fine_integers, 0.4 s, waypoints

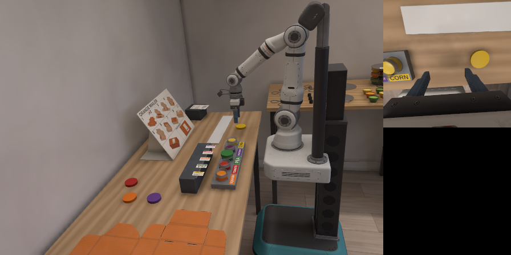R 326 -49 107, 1 1 -100, 3 -100 -1, 75. Base. Camera 47 1439 730, 32 -86 -39, -95 -29 -13
32607,-4864,10667,-31297,-402,-94,7502,0,0,0

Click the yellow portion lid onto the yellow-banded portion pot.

32659,-14101,9342,-31378,-309,-49,7502,4,3,-2
